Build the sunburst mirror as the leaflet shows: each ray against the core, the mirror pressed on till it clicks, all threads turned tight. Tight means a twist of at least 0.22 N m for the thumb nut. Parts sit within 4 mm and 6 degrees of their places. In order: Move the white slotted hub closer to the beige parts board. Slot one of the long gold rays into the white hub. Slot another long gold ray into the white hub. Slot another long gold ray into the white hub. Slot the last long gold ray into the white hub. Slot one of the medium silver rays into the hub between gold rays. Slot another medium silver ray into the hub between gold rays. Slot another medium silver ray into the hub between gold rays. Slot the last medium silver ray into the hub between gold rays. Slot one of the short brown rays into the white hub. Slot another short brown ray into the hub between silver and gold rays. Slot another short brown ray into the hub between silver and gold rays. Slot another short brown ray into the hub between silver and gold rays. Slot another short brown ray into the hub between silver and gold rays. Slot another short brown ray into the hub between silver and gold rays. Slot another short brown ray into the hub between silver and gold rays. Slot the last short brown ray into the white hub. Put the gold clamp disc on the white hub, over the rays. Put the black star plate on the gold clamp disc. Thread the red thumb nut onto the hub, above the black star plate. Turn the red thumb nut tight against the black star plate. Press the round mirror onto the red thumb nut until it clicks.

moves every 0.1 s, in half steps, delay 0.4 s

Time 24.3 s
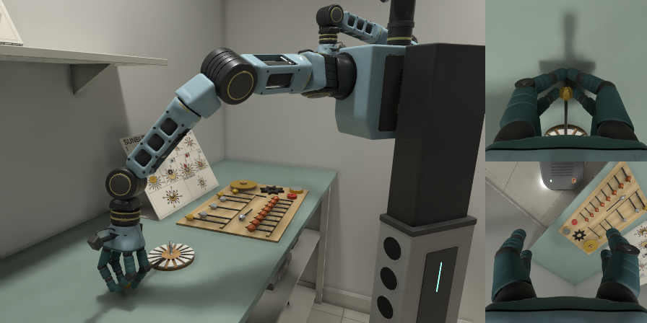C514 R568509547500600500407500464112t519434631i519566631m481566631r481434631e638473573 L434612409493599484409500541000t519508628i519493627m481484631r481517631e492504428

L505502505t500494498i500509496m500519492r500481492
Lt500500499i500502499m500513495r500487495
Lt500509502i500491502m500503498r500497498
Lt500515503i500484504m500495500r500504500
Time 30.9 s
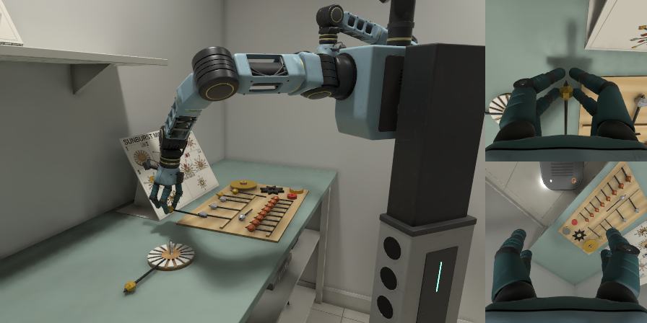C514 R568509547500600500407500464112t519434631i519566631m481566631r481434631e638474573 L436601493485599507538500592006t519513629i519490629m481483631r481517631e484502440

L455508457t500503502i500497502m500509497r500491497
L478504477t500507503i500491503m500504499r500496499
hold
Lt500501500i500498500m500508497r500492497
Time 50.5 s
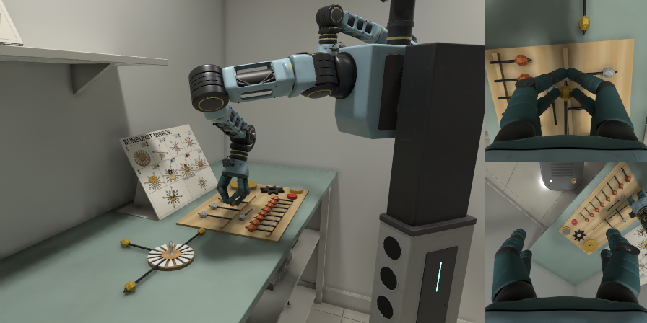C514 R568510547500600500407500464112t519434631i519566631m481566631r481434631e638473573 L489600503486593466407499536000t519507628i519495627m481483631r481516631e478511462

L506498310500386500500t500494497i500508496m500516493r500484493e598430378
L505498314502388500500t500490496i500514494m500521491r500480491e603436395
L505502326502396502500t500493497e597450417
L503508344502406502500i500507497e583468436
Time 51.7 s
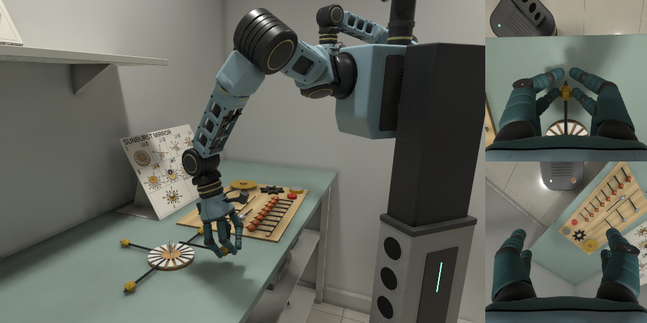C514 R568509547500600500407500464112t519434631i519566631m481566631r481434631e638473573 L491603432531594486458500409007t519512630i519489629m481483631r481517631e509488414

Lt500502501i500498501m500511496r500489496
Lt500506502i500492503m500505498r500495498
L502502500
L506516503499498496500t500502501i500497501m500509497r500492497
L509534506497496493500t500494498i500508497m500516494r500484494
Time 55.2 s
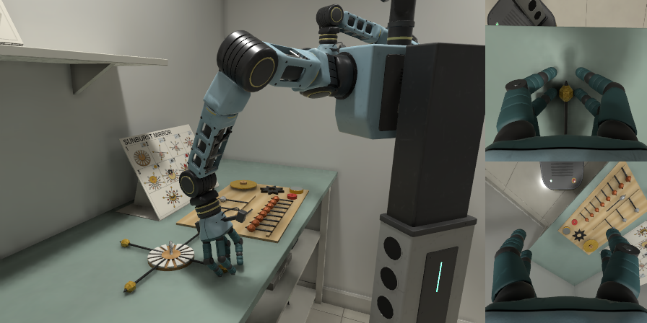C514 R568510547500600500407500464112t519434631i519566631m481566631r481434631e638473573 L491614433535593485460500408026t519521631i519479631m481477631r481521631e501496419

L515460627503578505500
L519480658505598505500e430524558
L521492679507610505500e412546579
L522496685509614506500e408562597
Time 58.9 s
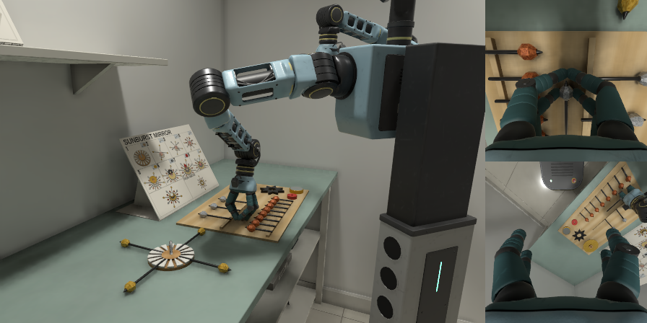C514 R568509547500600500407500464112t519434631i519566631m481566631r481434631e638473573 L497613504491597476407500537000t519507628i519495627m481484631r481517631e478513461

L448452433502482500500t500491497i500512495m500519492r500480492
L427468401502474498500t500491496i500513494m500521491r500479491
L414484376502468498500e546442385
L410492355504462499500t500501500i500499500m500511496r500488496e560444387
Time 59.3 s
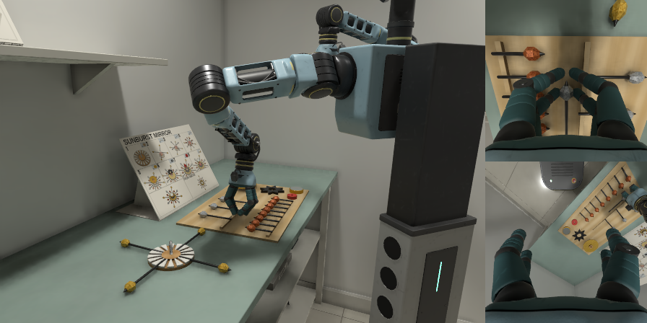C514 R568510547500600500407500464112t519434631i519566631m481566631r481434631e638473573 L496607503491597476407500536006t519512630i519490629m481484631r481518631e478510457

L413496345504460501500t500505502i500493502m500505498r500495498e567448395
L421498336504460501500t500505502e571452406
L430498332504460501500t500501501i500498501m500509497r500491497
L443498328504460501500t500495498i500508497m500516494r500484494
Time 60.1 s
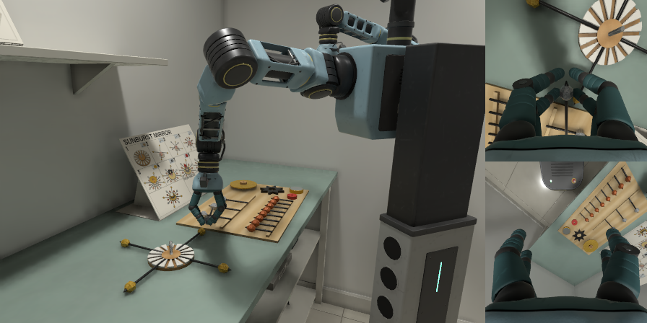C514 R568509547500600500407500464112t519434631i519566631m481566631r481434631e638473573 L473601466500598479400501503006t519511630i519490629m481484631r481518631e494494426

L494522350504468503500t500506502i500492503m500505498r500494498e534514472
L500520384502476502500i500494502e526514479
L502516417502482502500t500497499i500503499m500513496r500487496
L503510452t500491496i500512494m500520492r500481492
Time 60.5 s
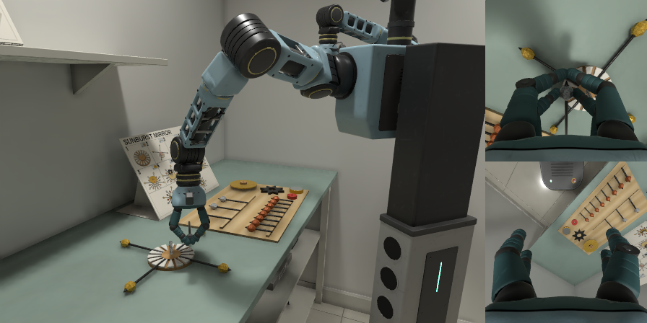C514 R568509547500600500407500464112t519434631i519566631m481566631r481434631e638473573 L466602438504598482402500481000t519507628i519495627m481484631r481517631e503489418

Lt500490496i500513494m500521491r500479491
Lt500494497
Lt500501501i500499501m500512496r500488496
Lt500506502i500493503m500505498r500495498
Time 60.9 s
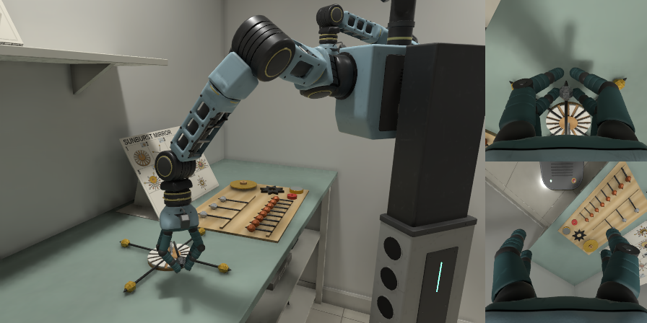C514 R568509547500600500407500464112t519434631i519566631m481566631r481434631e638473573 L465605418506599484406500466006t519512630i519490629m481483631r481517631e508491414

hold
L504500501498500500500t500501501i500498501m500510497r500490497
L506506503494500497500t500494497i500509496m500517493r500483493
L507514505491500496500t500490496i500513494m500521491r500479491
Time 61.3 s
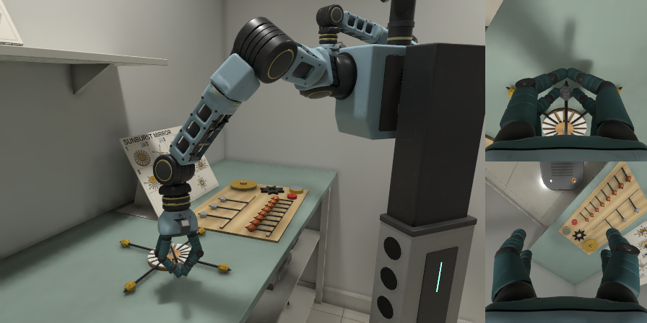C514 R568509547500600500407500464112t519434631i519566631m481566631r481434631e638473573 L465606415506599485407500464000t519508628i519494627m481484631r481517631e509492413

L506526503t500493497
L506534501t500498499i500504498m500517493r500484493
L504534501t500505502i500494502m500506498r500494498
L502530500t500506502i500493502
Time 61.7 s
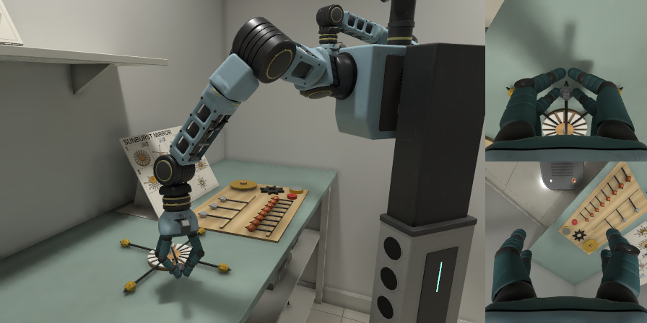C514 R568509547500600500407500464112t519434631i519566631m481566631r481434631e638473573 L465606415506598483407500464000t519508628i519494628m481484631r481517631e508492414

L502524502i500494502m500506498
L501518504t500497499i500503499m500513495r500487496
L501512504t500491497i500512495m500520492r500480492
L499506506t500491496i500513494m500521491r500479491
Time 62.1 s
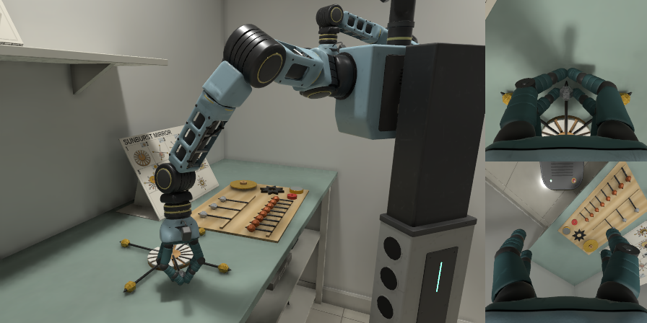C514 R568509547500600500407500464112t519434631i519566631m481566631r481434631e638473573 L466612416508598480407500464003t519511629i519492628m481484631r481517631e504495417

Li500509496
L501500504t500498500i500504499m500516494r500484494
Lt500503501i500498501m500511496r500489496
Lt500509503i500489503m500502499r500498499
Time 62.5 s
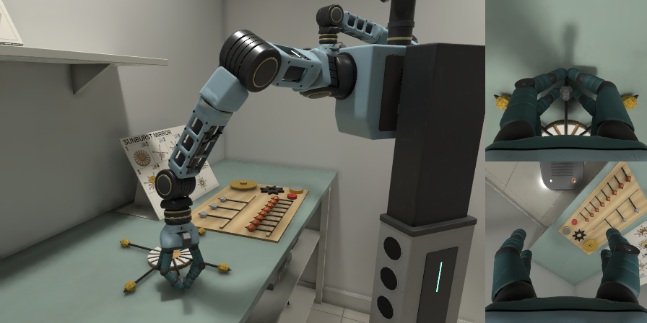C514 R568509547500600500407500464112t519434631i519566631m481566631r481434631e638473573 L466615416508598480407500464000t519507628i519495627m481484631r481517631e502496418

Lt500513503i500484504m500495500r500504500
Lt500511502i500485503m500494500r500505500
Li500491502
hold
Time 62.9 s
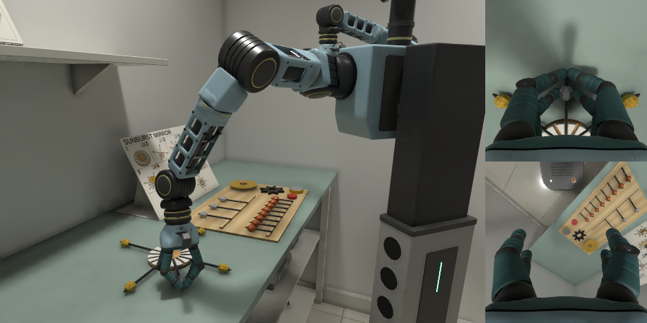C514 R568509547500600500407500464112t519434631i519566631m481566631r481434631e638473573 L466615417507598480407500464000t519509629i519494628m481484631r481517631e501496418

Li500499500m500499500
hold
Lr500499500
hold
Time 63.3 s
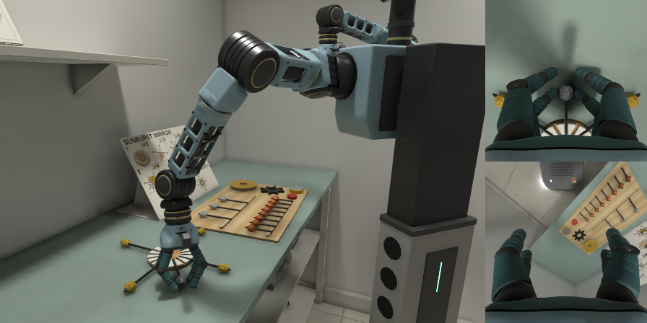C514 R568509547500600500407500464112t519434631i519566631m481566631r481434631e638473573 L466615417507598480407500464027t519522631i519479631m481478631r481522631e501496418

hold
L502486498
L502470500e516486489
L503448507500498500500e525470484
L502432521500494500500e530464483
L501428551502488500500
L498436583506480503500
L497456624507470503500
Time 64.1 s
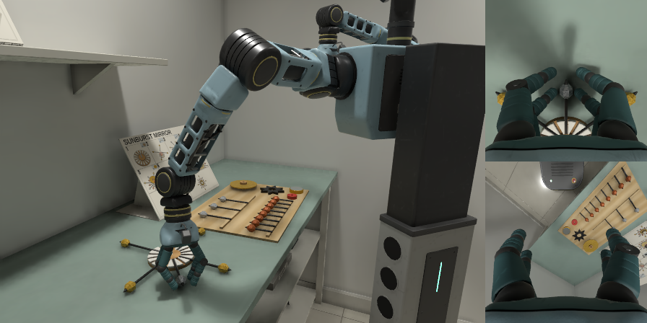C514 R568510547500600500407501464112t519434631i519566631m481566631r481434631e638473573 L466613417507598480407500464027t519522631i519479631m481478631r481521631e502495418

L498476652509462504500e469506523
L498490673509458504500e453522534
L498496681511456506500e448532539
L498498683511456506500e442536548
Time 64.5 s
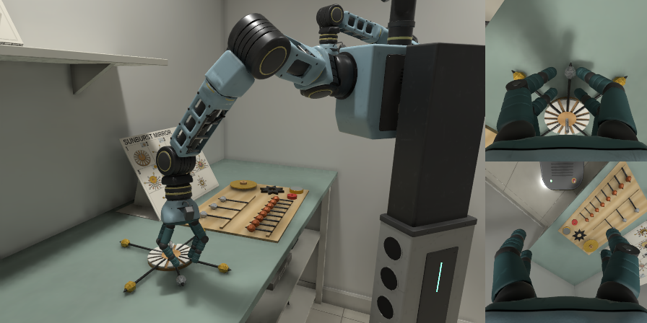C514 R569509547500600500407500464112t519434631i519566631m481566631r481434631e638473573 L465602425508598482409499458027t519522631i519479631m481478631r481521631e506490416

L498498683511456508500e441538554
L498498683511456508500e436540567
L500498683508456510500e437542576
L498498683508456510500
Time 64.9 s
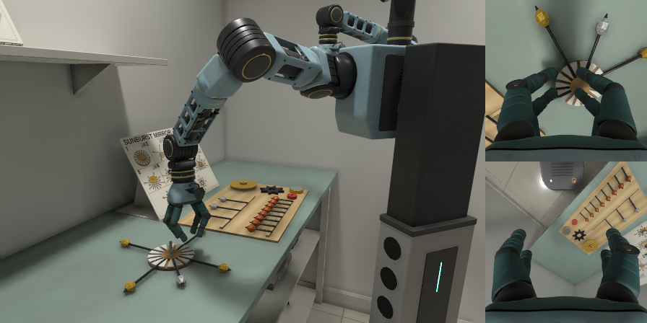C514 R568509547500600500407501464112t519434631i519566631m481566631r481434631e638473573 L464601452508599488421499438027t519522631i519479631m481478631r481521631e500491420

L500498681508456510500
L500502669508458510500
L500506651506462509500
L500510616507470507500
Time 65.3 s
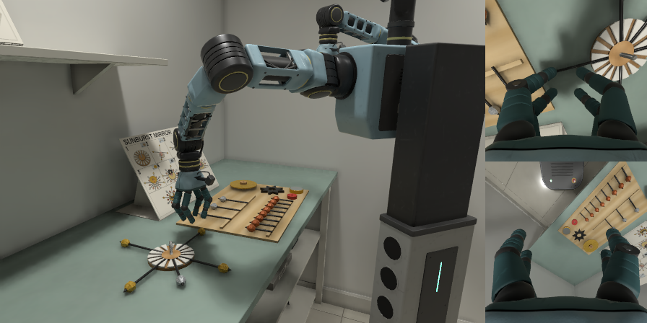C514 R568509547500600500407500464112t519434631i519566631m481566631r481434631e638473573 L463601481506600494438499422027t519522631i519479631m481478631r481521631e490497430

L501510582505480505500
L502508545
hold
L503500507502498502500
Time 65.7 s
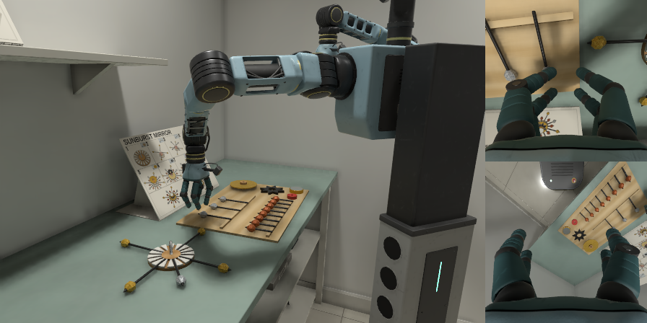C514 R568510547500600500407500464112t519434631i519566631m481566631r481434631e638473573 L463602510502600498459499409027t519522631i519479631m481478631r481521631e480505449

L502498500
hold
hold
L500516498
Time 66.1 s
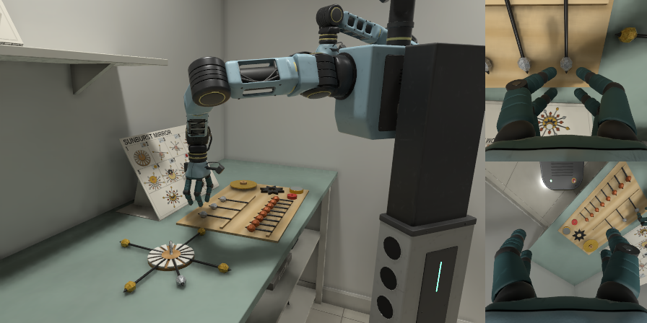C514 R568509547500600500407500464112t519434631i519566631m481566631r481434631e638473573 L463603515501600500463500407027t519522631i519479631m481478631r481521631e479507453

L499532496
L499548496
L498554498
L500546498
L502534498t500495500i500505500m500505500r500495500
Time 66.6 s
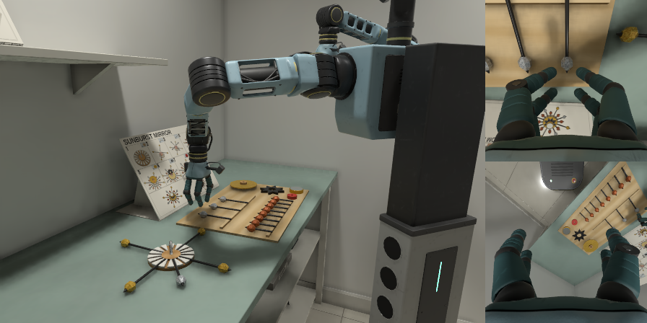C514 R568509547500600500407500464112t519434631i519566631m481566631r481434631e638473573 L462603516500600500463500407027t519522631i519479631m481478631r481521631e479507453

L502520498
Lt500495500i500505500m500505500r500495500
Li500502500m500505500r500495500
L502500498500498500500m500502499r500499499
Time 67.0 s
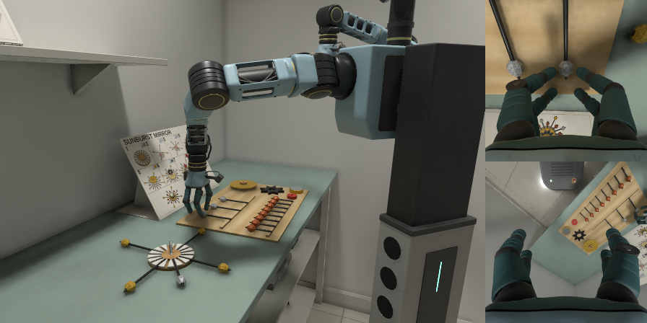C514 R568510547500600500407500464112t519434631i519566631m481566631r481434631e638473573 L462612515500600500463500407027t519522631i519479631m481478631r481521631e478510458

Lt500494498i500510497m500508497r500493497
Lt500489496i500517493m500514494r500487494
Lt500487495i500521491m500517493r500483493
Lr500488495
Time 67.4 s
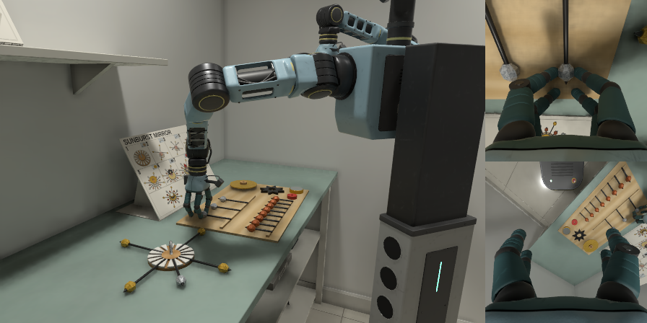C514 R568509547500600500407500464112t519434631i519566631m481566631r481434631e638473573 L462614515500600500463500407019t519517631i519482631m481483631r481516631e478510458

L502496498t500486495i500521491r500491496
L502484498
L502470498500502500500
L503448494500506500500
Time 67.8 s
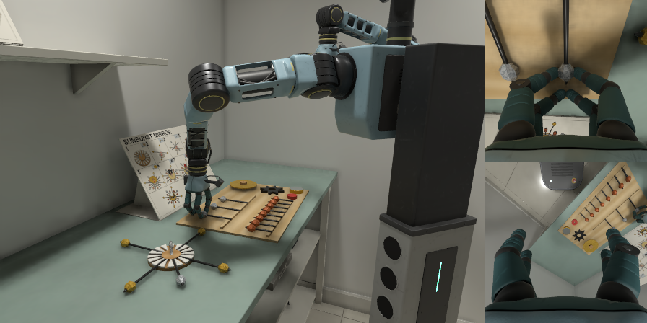C514 R568510547500600500407500464112t519434631i519566631m481566631r481434631e638473573 L462614515500600500464500407017t519516631i519484631m481494627r481506627e478510458

L506434489500514500500
L510432478500532500500
L515442462500552500500
L521462445500576500500
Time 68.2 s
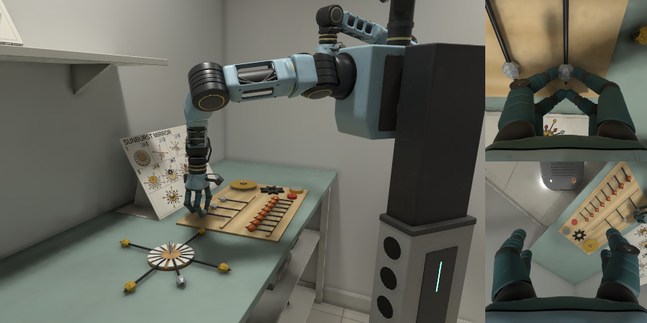C514 R568510547500600500407500464112t519434631i519566631m481566631r481434631e638473573 L462612515500600500464500407016t519516631i519483631m481494627r481506627e478509457

L525480431500594500500
L527492422498606500500e524478439
L530498418498610500500e528480438
L530498418498612500500e530480440
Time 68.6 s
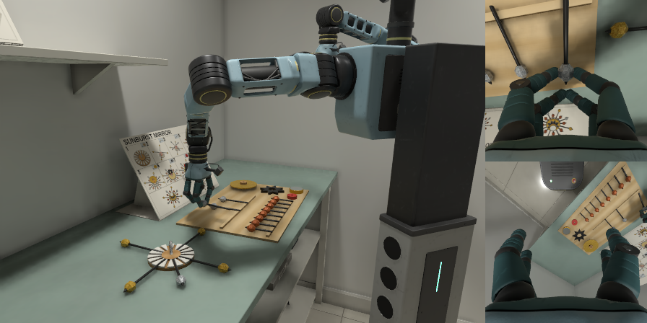C514 R568509547500600500407500464112t519434631i519566631m481566631r481434631e638473573 L463602512500600500447500415016t519516631i519483631m481494627r481506627e480506450

L530498418498612500500e533476443
L530498418500612500500e534474447
L530500418500614500500e536470450
L530500418500614500500e538468452
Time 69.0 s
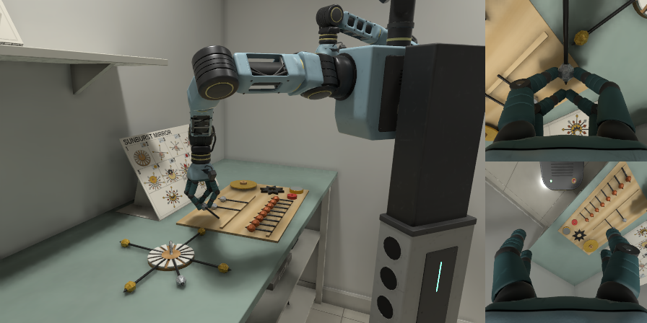C514 R568510547500600500407500464112t519434631i519566631m481566631r481434631e638474573 L467601500500600500410500456016t519516631i519483631m481494627r481506627e484502441

L530498418498614500500e536468460
L530498416498612500500e538464462
L530498418498612500500e537462466
L527502424500604500500
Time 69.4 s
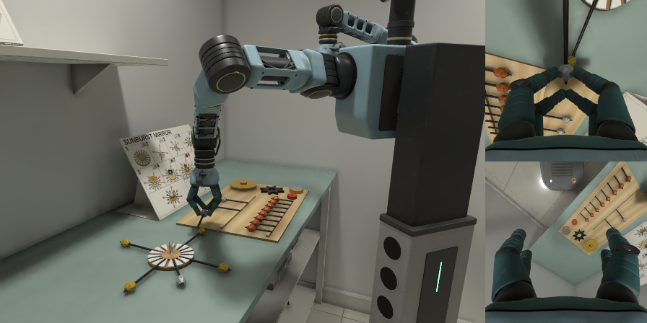C514 R568509547500600500407500464112t519434631i519566631m481566631r481434631e638473573 L471600487500600500401500516016t519516631i519483631m481494627r481506627e489497431

L525504431500594500500
L518508446500572500500
L513508462498550500500
L508506479498530500500
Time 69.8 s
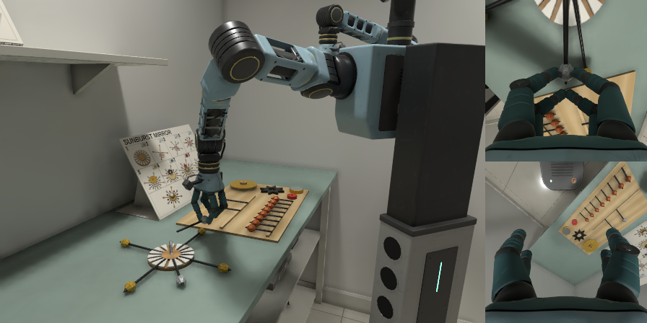C514 R568509547500600500407500464112t519434631i519566631m481566631r481434631e638473573 L476600474500600500428500570016t519516631i519483631m481494627r481506627e495492425

hold
hold
hold
L504498499
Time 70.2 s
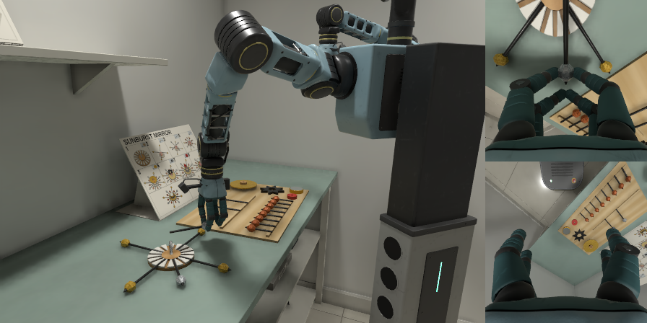C514 R568509547500600500407500464112t519434631i519566631m481566631r481434631e638473573 L478602466500600500460500592016t519516631i519483631m481494627r481506627e499487423

hold
L506500499
L524508503502500498500
L542518504503500496500
L551532498503500494500
L547540491503500494500e489518506
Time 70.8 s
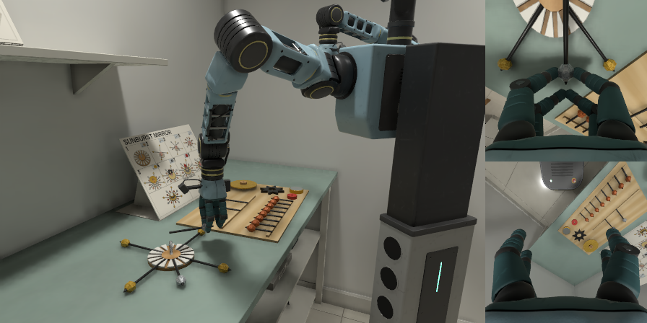C514 R568509547500600500407500464112t519434631i519566631m481566631r481434631e638473573 L479602465500600499464501593016t519516631i519483631m481494627r481506627e499487423

L533546486
L521544488
L509538494
L505532497
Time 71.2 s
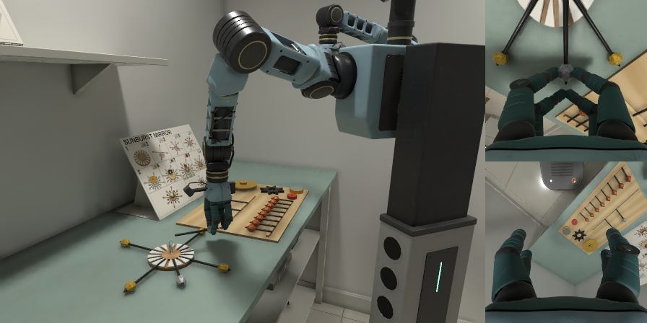C514 R568509547500600500407500464112t519434631i519566631m481566631r481434631e638473573 L483605466501600500464500593016t519516631i519483631m481494627r481506627e498487423

L500524498
L500518498
L497512495
L497508495
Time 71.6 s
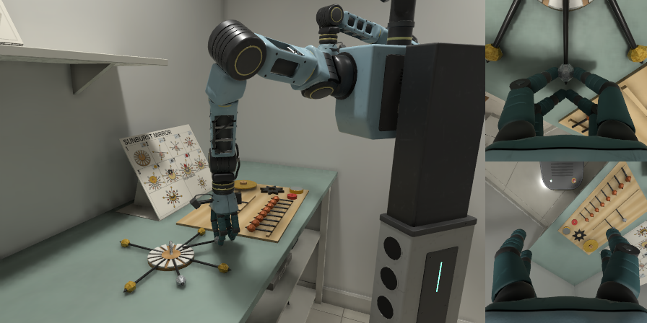C514 R568509547500600500407500464112t519434631i519566631m481566631r481434631e638473573 L487612464503600501464500593016t519516631i519483631m481494627r481506627e495491425

hold
L498500498t500490496i500516494m500507497r500493497
Lt500497499i500505498m500502499r500498499
Lt500501500i500499500m500499500r500501500
